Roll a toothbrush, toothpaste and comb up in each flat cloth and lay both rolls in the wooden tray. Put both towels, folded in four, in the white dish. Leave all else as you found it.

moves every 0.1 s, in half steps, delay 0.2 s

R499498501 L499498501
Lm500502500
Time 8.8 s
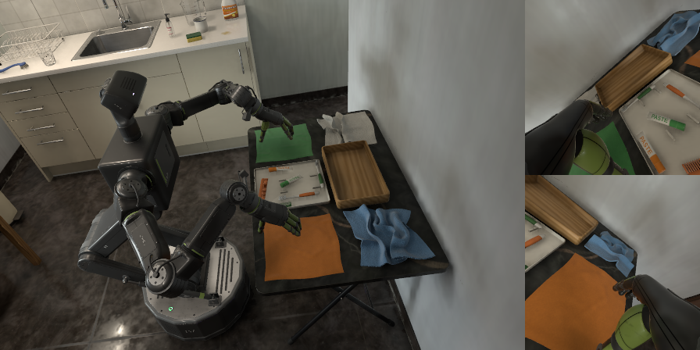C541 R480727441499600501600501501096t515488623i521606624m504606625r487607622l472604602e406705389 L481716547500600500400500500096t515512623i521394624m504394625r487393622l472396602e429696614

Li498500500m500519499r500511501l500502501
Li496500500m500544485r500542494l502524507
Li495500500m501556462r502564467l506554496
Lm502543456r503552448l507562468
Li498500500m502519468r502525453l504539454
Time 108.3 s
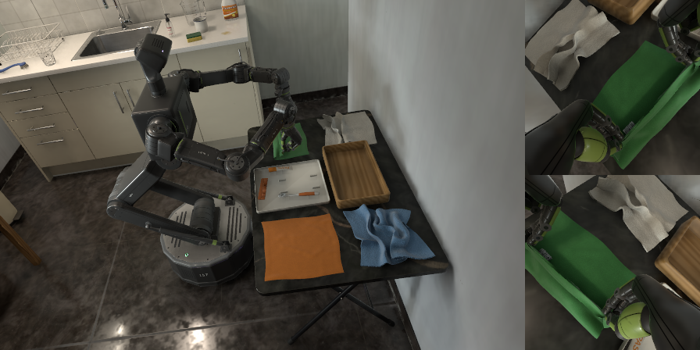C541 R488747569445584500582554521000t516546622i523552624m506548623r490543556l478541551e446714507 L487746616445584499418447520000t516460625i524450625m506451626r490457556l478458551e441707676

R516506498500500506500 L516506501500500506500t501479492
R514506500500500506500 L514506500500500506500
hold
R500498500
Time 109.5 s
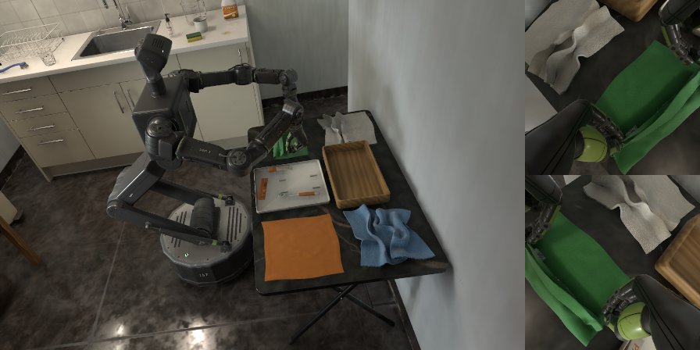C541 R492748568441581500579558521000t517543622i524553626m506549624r490542556l478542551e447712511 L491747617441581499421443520000t516460625i524451625m506451626r490457556l478458551e443707672

Rr500500502
Rt500506498i499496498m500497499l500500501
Rt501513495i498493497m500494497r500500499l500501500
Rr500501498l500501498
Rt501503499i499498499m501499499r500501497
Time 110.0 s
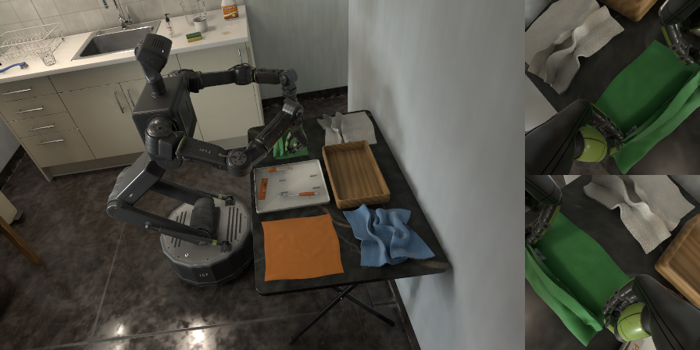C541 R492748568441581500579558521000t516543622i524551625m505549624r490542560l478540554e447712511 L491747617441581499421443520000t516460625i524451625m506451626r490457556l478458551e443707672

Rt500497501i499500500m501502501l500501498
Rr500499500l501500500
Rm500501500r500499502l501499501
Rr500499503l501499502
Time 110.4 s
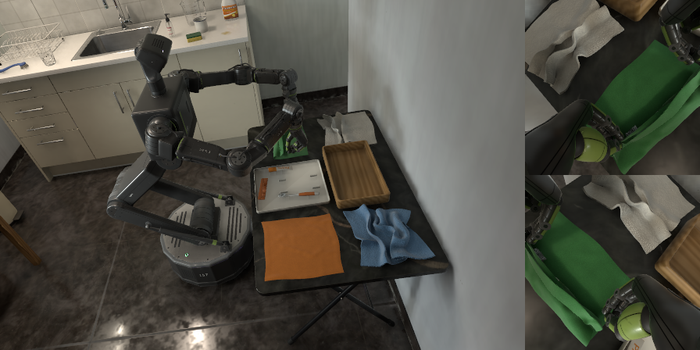C541 R492748568441581500579558521000t516542623i524552625m506550625r490542557l478542552e447712511 L491748617441581499421443520000t516460625i524451625m506451626r490457556l478458551e443707672

Rt499500501
Rt500500501m500499500l500500502
Rt500501500
hold
hold
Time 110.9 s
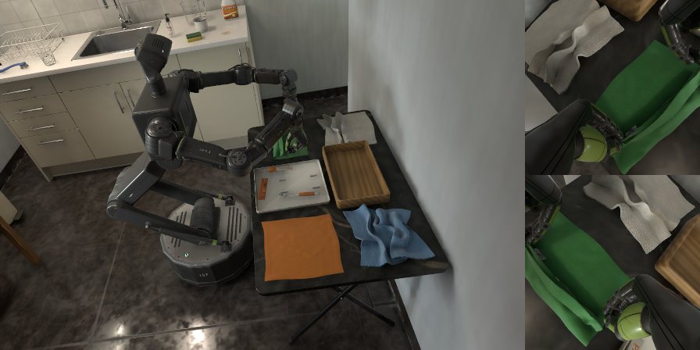C541 R492748568441581500579558521000t516542623i523552625m506550625r490542560l478541555e447712511 L491747617441581499421443520000t516460625i524451625m506451626r490457556l478458551e443707672

hold
hold
hold
hold
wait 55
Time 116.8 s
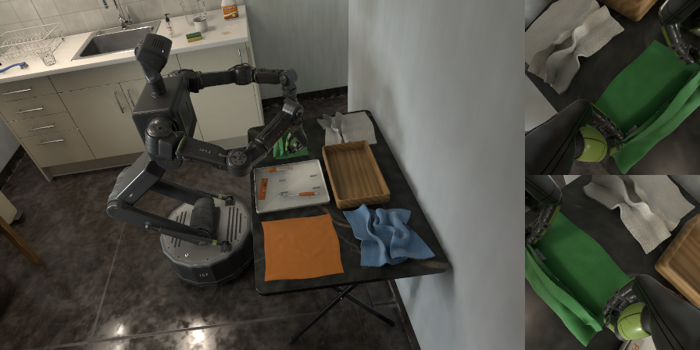C541 R492748568441581500579558521000t516542623i523552625m506550625r490542560l478541555e447712511 L491747617441581499421443520000t516460625i524451625m506451626r490457556l478458551e443707672

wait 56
R496482502504504493500 L499500499t502475490i496509496m499512493
R490466502508510483500 L500504500t503466484i495514494m499517490
R487464502509512481500 L500506500t503465482i495514493m498518489
R486472503511510483500r500500501 L500504500i496515492
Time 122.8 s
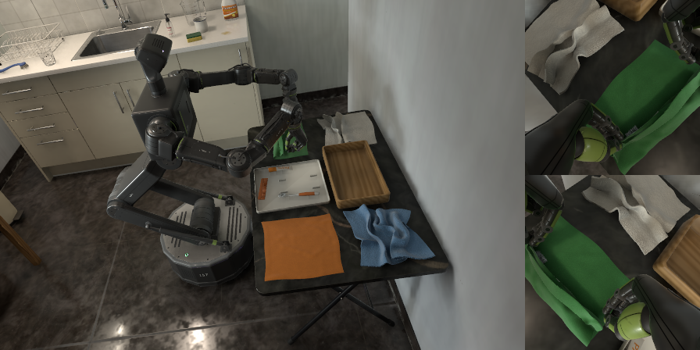C541 R491745569446584504583552520000t516542623i523552625m506550625r490542560l478541555e446713508 L491748617441581499421443520000t516459625i523450625m507451626r490457556l478458551e443707672

R485480505511510483500t499493501i501506501m501507501r500500502l501499501 L500506500i495515493
R482486508512512484500t499479502i502520502m501522502r500498503l500500502e483512468 L500506500t503478488i495510495m499508495
R479490511512512484500t499471502i501528501m501528502r500498504l500500502 L500506500t504479488i496512494
R476492511512510484500t500476500i500522499m499519499l500500502 L500504500
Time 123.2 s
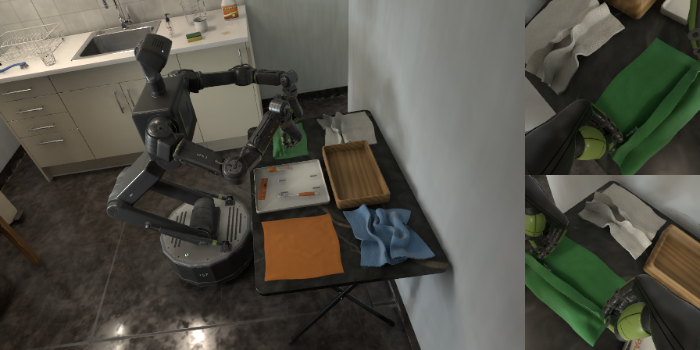C541 R489741570459590516591539516007t515536624i524559626m507557626r490541562l479540556e443715501 L492750617441581499421442520000t515447621i524453624m505461621r490457556l478458551e443708672

R473492511512510484500i499513498m499514498r500500502l500500502 L499502499t500503501i498499500m501492502r500501501l501501501
R472494512512510484500i499505499r500500502 Lt502498500i501503499m501493503r500501503l501501503
R474494514512510484500t500498500m500505500r500501501l500500501 Lt505479488i498513494m499505498l501501502
R474496514514510483500 Lr500500501
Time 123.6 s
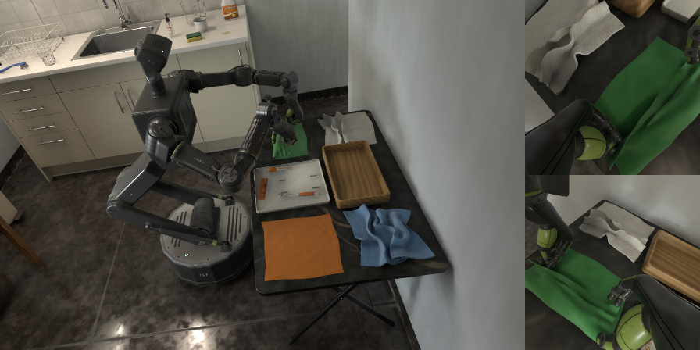C541 R484739573472592527596526512054t515512624i524582625m506580625r490540565l478540558e438719495 L492751616441581499421443520000t514446621i523452624m505460619r490458557l479459552e443708671

R474498514514510483500l501499501 Lm499508497r500499498l500500499
R472500515512510484500 Lt503481488i494509495l500499498
R474502516507506487500
R472504518502502489500 Li495510495
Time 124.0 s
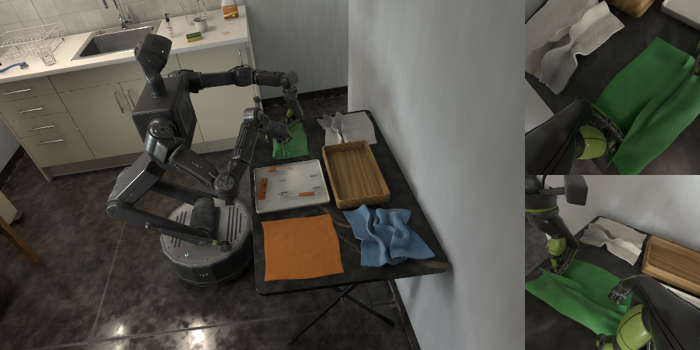C541 R479739577486592538599512506056t515511624i524582625m506582625r490540566l479539559e434724492 L492751616441581499421443520000t516445620i524454624m505461621r490457557l478459552e443708671

R472510518501500487500 Lt505481489i498513494
R474514516501500487500
R479516513500500489500
R485514510500500489500
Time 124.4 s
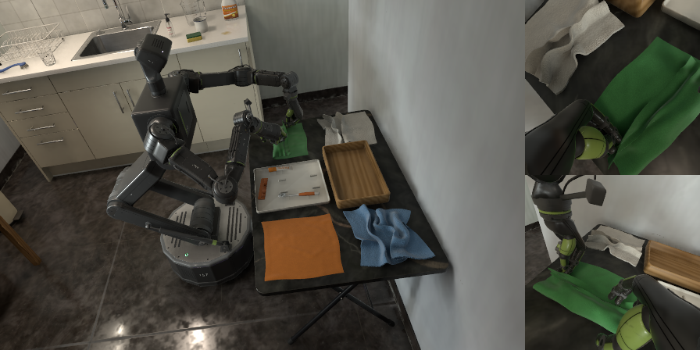C541 R474741580495592539600503505056t515511624i524582625m506582625r490540566l479539559e432728492 L492751616441581499421443520000t514445620i522453624m505462620r490457556l478458551e443708671

R490514505
R497512500
R503512500
R506510500
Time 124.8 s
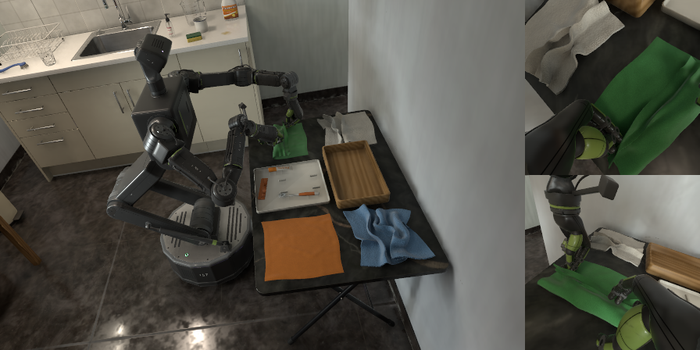C541 R472745582500592539600498505056t515511624i524582625m506582625r490540566l479539559e430731492 L492751616441581499421443520000t515445620i523453624m505462620r490457556l478458551e443708671

hold
hold
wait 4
R504500498
R511502500
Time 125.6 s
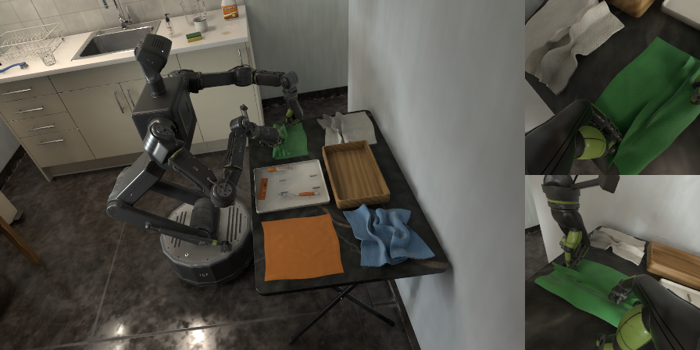C541 R473746582500592539600498505056t515511624i524582625m506582625r490540566l479539559e429731492 L492751616441581499421443520000t515445620i523453624m505462620r490457556l478458551e443708671

R513502501
R513502501
R511504500500500497500
R511506500
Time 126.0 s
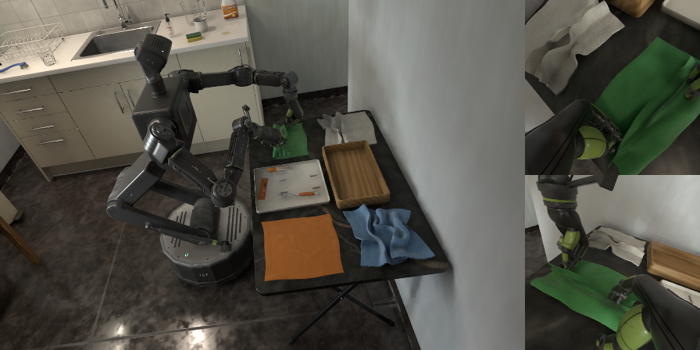C541 R476747582500592539600498505056t515511624i524582625m506582625r490540566l479539559e430731492 L492751616441581499421443520000t515445620i523453624m505462620r490457556l478458551e443708671

R511508500500500497500
R513510501
R510510501500500497500
R508512500500500494500
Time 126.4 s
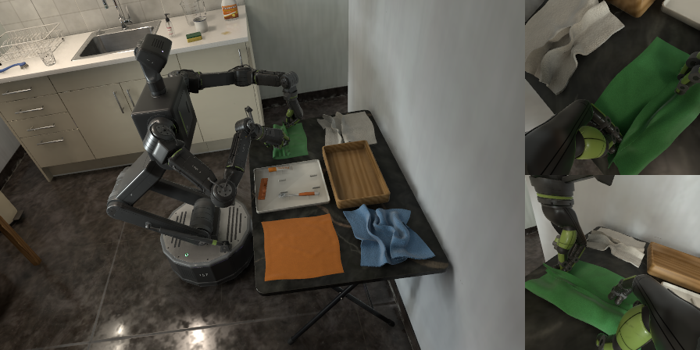C541 R479749582501592539600497505056t515511624i524582625m506582625r490540566l479539559e429732492 L492751616441581499421443520000t515445620i523453624m505462620r490457556l478458551e443708671

R506512497500500494500
R504512498501500496500
R501508501
hold
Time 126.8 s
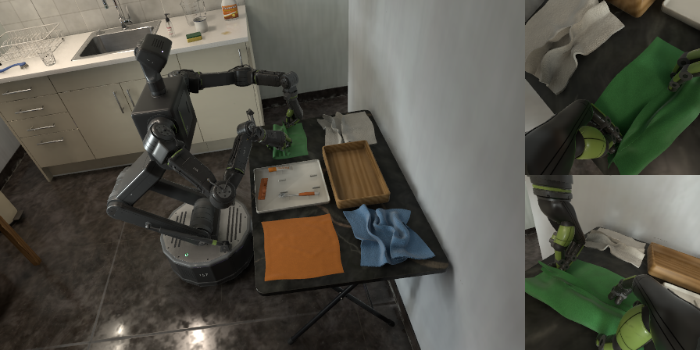C541 R481752582504592539600493505056t515511624i524582625m506582625r490540566l479539559e428734492 L492751616441581499421443520000t515445620i523453624m505462620r490457556l478458551e443708671

R497498500
Re503492497
hold
hold
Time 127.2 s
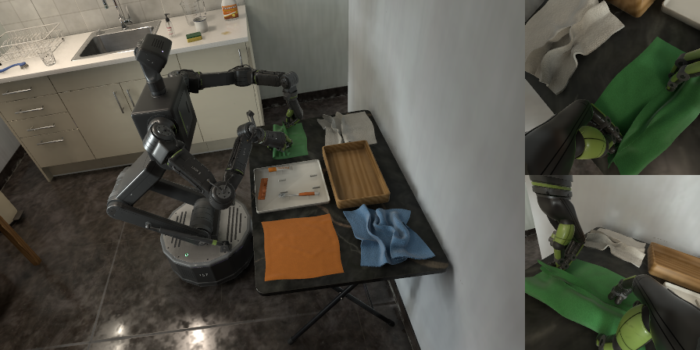C541 R481753582505592539600493505056t515512624i524582625m506582625r490540566l479539559e428733492 L492751616441581499421443520000t515445620i523453624m505462620r490457556l478458551e443708671

hold
hold
hold
hold
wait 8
